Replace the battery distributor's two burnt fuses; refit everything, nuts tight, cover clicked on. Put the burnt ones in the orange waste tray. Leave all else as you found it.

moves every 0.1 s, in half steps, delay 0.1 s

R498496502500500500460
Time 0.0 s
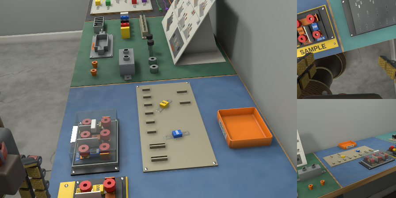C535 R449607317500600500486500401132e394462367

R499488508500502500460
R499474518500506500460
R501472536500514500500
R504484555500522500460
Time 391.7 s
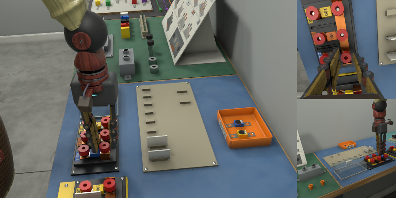C535 R468632397501600500600499508030e414472399

R498498498500380500500
R496498497500390500500
R498498498500432500500
R498498500500476500500
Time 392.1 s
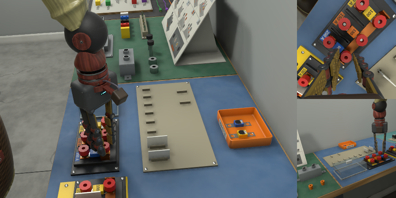C535 R468632397501600500558500581030e414472399

hold
hold
R496496497500500500488
hold
hold
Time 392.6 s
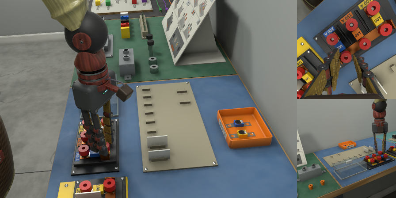C535 R468632397500600500549500587030e414472399

hold
hold
hold
hold
hold
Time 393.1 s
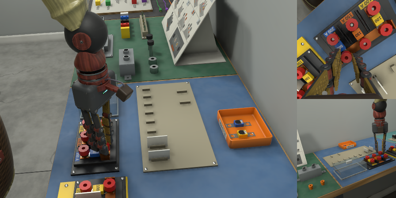C535 R468632397500600500549500587024e414472399

R498498500500508498500
R498498498500550498500
R498498498502594500500
R500498498502614500500
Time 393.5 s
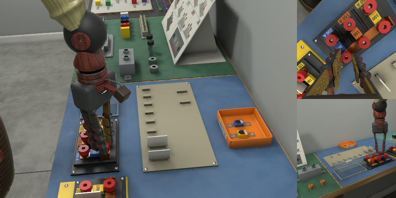C535 R468632397501600499562500578023e414472399

R498498498500618500500
R498498498500620500500
R498498498500620500500
R498498498500620500500
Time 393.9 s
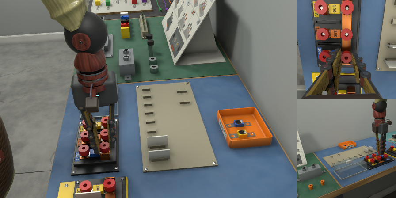C535 R468632397500600500600500502023e414472399

R498498498500618498500
R498498498500618498500
R498498498500620500500
R498498498500620500500
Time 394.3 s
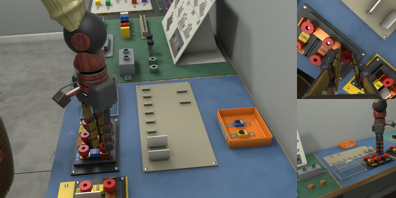C535 R468632397501600500564499424023e414472399

R498498498500618498500
R498498498500618498500
R498498498502620500500
R498498498502620500500
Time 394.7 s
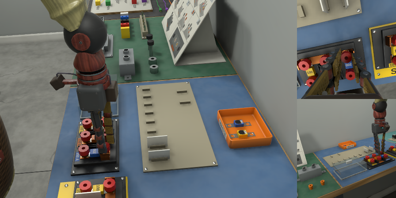C535 R468632397501600500480500402023e414472399

R498498500500620498500
R498498500500618498500
R498498500500618498500
R498498498500620498500
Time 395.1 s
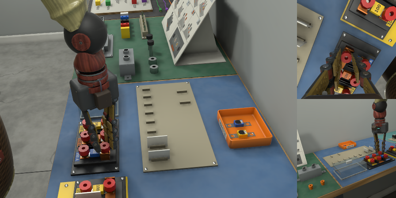C535 R468632397500600500411500454023e414472399

R500498498500620500500
R500498498500620500500
R500498498500618498500
R500498498500618498500
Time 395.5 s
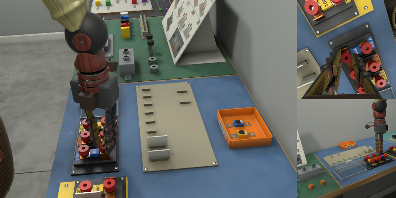C535 R468632397500600500409500541023e415472399

R500498498500612498510
R500498498500570498508
hold
hold
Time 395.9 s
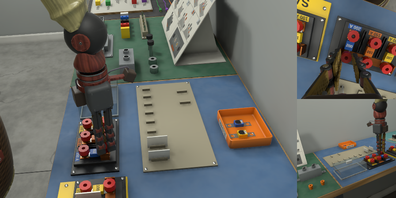C535 R468632397500600500461500592023e415472399

R500498498500500500500
hold
hold
hold
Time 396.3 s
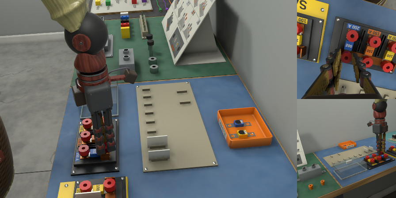C535 R468632397500600500463500593023e415472399

hold
hold
R494496499500490498500
R496494497500450498500
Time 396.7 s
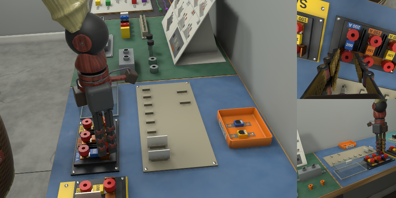C535 R468632397500600500462500593031e415472399

R498494498498406500500
R498496498498384500500
R498496500500382500500
R498496500500382500500
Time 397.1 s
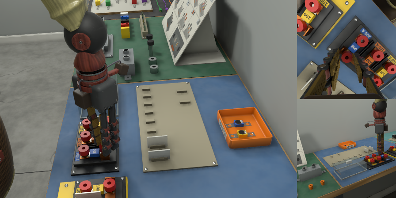C535 R468632397501600500417501556031e414472399

R498496498500380500500
R496498497500380500500
R498496498500382500500
R498496498500382500500
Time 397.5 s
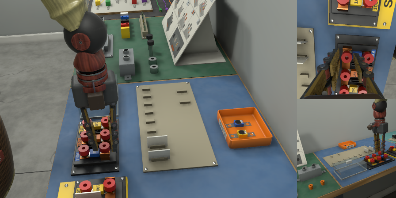C535 R468632397501600500405501470031e414472399

R498496498500380500500
R498498500500380500500
R498498500500382500500
R498496498500382500500
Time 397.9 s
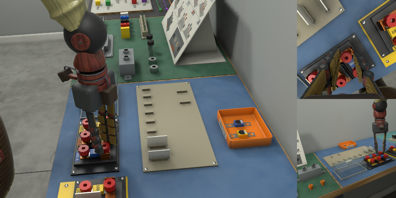C535 R468632397501600500464500407031e414472399

R496496497500382500500
R496496497500380500500
R496498499500380500500
R498498500500382498500
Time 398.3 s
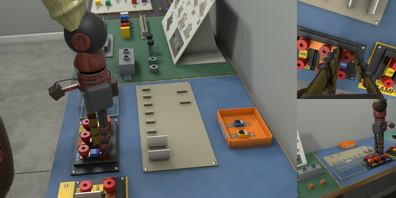C535 R468632396500600500550500414031e414472399

R498496498500382498500
R498496498498380500500
R498496498498380500500
R498498500500382500500
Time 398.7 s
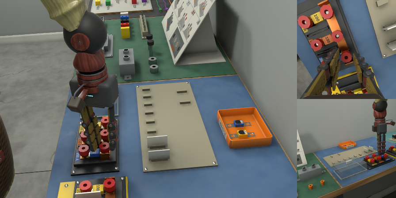C535 R468632396501600500599499485031e414472399

R498498500500382500500
R498498498500382500500
R498498498500390500500
R498496498500430500500
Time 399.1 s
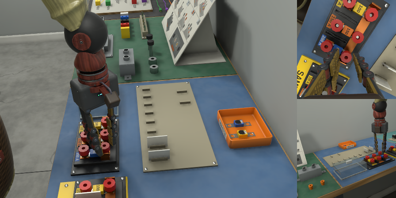C535 R468632397500600500573500568031e414472399

R496496499
hold
hold
R498498498500500498488
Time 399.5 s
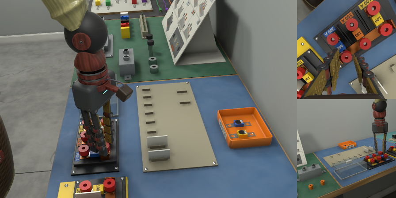C535 R468632397500600500549500587031e414472399

hold
hold
hold
hold
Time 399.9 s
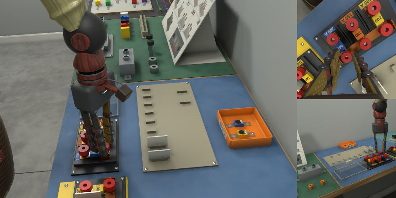C535 R468632396501600500549500587027e414472399

R498496498
hold
R498496498500500500495
R498496498500508500500
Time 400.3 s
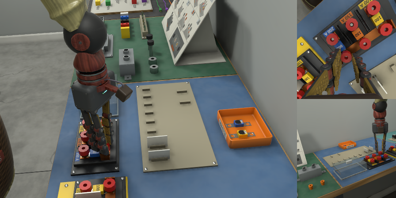C535 R468632397501600500549500587023e414472399

R498496498500550500500
R498496498502594500500
R498496498502614500500
R498496500500618500500
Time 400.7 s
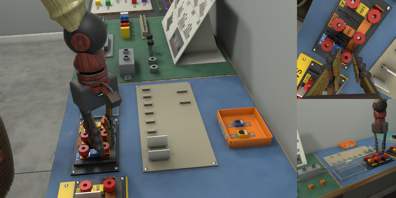C535 R468632397501600500583499555023e414472399

R498496500500620500500
R498496500500620500500
R498496500502618500500
R498496500502618500500
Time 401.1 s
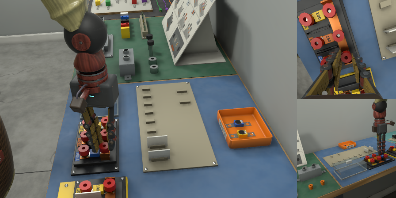C535 R468632396501600500595499469023e414472399

R498496500502620500500
R500496500500620500500
R500496500500620500500
R500496500502618498500
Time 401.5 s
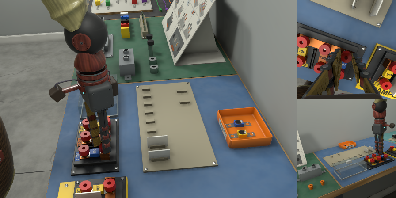C535 R468632396500600499535499406023e415472399

R500496500502618498500
R500496500500620498500
R500496500500620498500
R500496500502620498500
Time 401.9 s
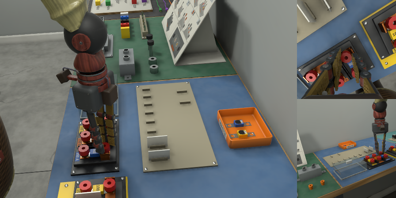C535 R468632396500600500449500414023e415472399

R500496500502618498500
R500496500502618498500
R500496500500620498500
R500496500500620498500
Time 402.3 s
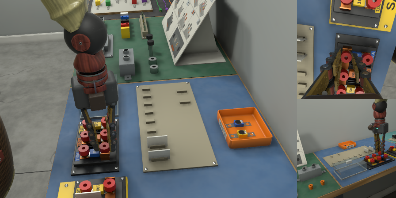C535 R468632397500600500401500486023e415472399

R500496498500620498500
R500496498500620498500
R500496498500618498500
R500496498500610498510
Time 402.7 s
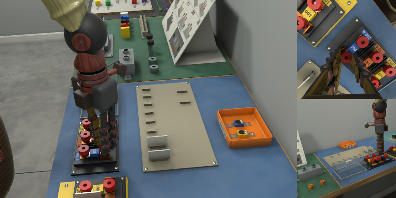C535 R468632397500600500427500569023e415472399

R500496498500570498508
hold
R500496498500504500500
hold
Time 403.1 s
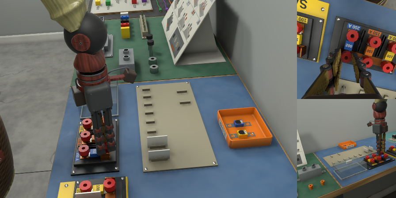C535 R468632397501600500462500592025e415472399

hold
R494498499500490498500
R496496499500450498500
R496496497500406500500
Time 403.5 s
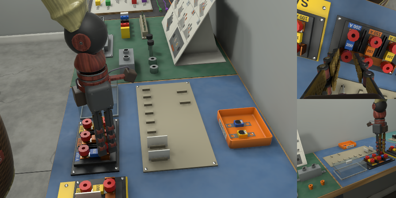C535 R468632397501600500455500589031e415472399

R498496498500386500500
R498496498500382500500
R498496498500380500500
R498496498500380500500
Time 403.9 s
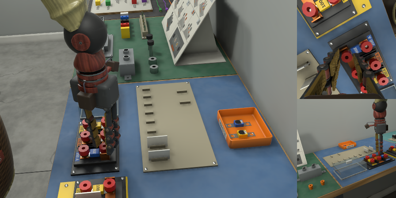C535 R468632397501600500403501525031e414472399

R498496500500382500500
R498496500500382500500
R498498498500380500500
R496498497500380500500
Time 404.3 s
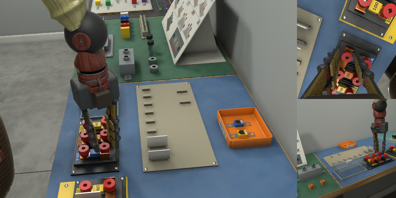C535 R468632397501600500420501440031e414472399

R496496497500382500500
R498496500500382498500
R498496500500380498500
R498498498500380500500
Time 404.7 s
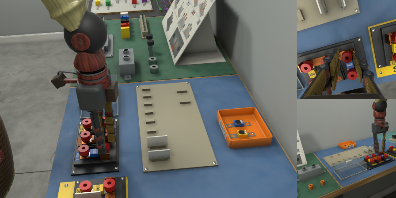C535 R468632397501600500497500400031e414472399

R498496498498382500500
R498496498498382500500
R496496499500380500500
R498498500500380500500
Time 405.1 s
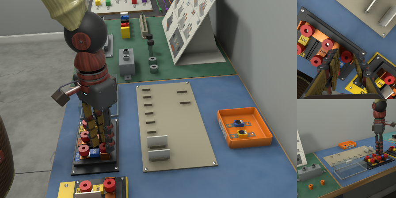C535 R468632397501600500576499435031e414472399

R498498498500382500500
R498496498500382500500
R498496498500382498500
R498498500500382498500
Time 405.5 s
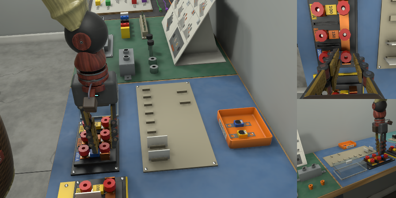C535 R468632397501600500598499519031e414472399

R496498499500380500500
R498498498500388500500
R498498498500430500500
hold
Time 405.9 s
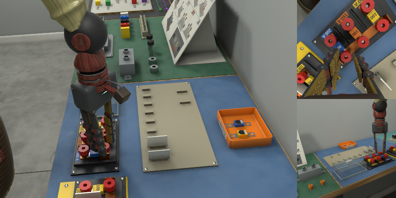C535 R468632397501600500552499585031e414472399

hold
hold
R498496498500500500488
hold
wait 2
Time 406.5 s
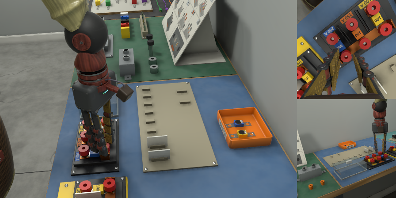C535 R468632397500600500549500587031e414472399

hold
hold
hold
hold
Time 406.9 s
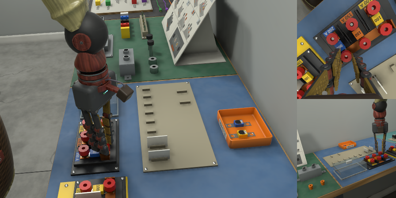C535 R468632397500600500549500587024e414472399

R496496499500500498495
hold
R496496499500526500500
R496498499502574500500
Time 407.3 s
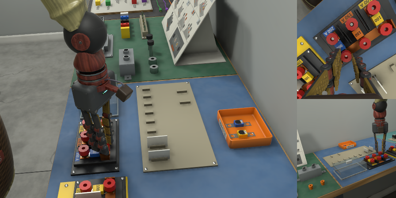C535 R468632397501600500549500587023e414472399

R498498498502608500500
R498498500500618500500
R498498500500620500500
R498498500502620500500
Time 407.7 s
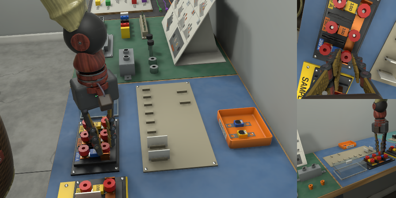C535 R468632396501600500593499535023e414472399

R498498500502618500500
R498498500502618500500
R498498500502620500500
R498498500502620500500
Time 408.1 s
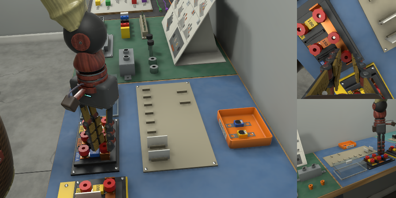C535 R468632396501600500586499449023e414472399

R498498500502618500500
R500498500502618500500
R500498500502620500500
R500498500502620498500
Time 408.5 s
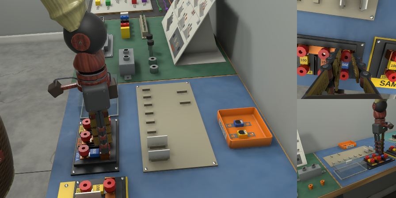C535 R468632396500600500514500401023e414472399

R500498500500618498500
R500498500500618498500
R500498500502620498500
R500498500502620498500
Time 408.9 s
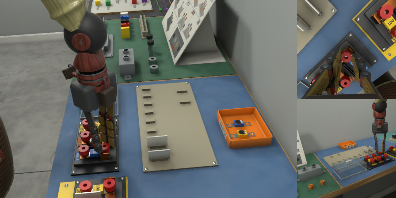C535 R468632397500600499431500427023e415472399

R500498500500618498500
R500498498500618498500
R500498498500620498500
R500498498500620498500
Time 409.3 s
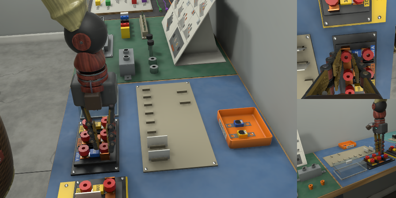C535 R468632397500600500400500508023e415472399

R500498498500618498500
R500498498500618498500
R498498498500592498510
R498498498500546500507
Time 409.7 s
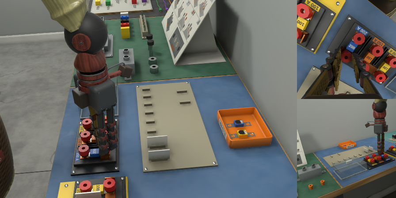C535 R468632397500600500444500583023e415472399

hold
hold
hold
hold
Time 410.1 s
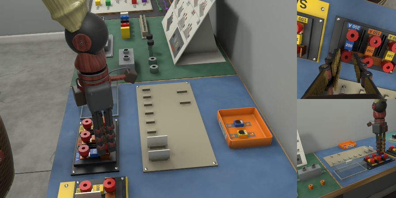C535 R468632397500600500462500593030e415472399

R498496500500472498500
R498494500500426498500
R498494498500394500500
R498496498500382500500
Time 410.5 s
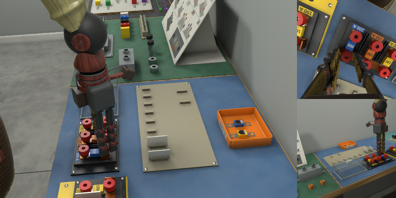C535 R468632397501600500440500580030e414472399

R498498498500380500500
R496498497500380500500
R498496500500382500500
R498496500500382500500
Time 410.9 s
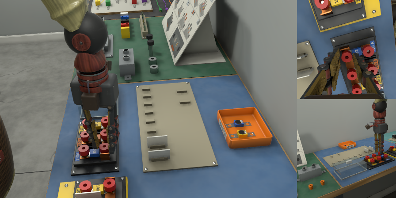C535 R468632397501600500400501503030e414472399

R498496498500380500500
R496498497500380500500
R498498498500382500500
R498496498500382500500
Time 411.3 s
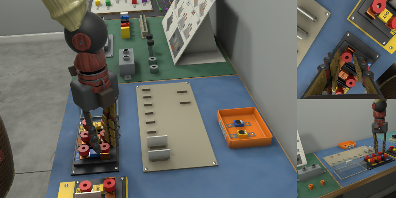C535 R468632397500600500435500424030e414472399

R498496500500382500500
R496498499500382500500
R496498497500380500500
R498496498500380500500
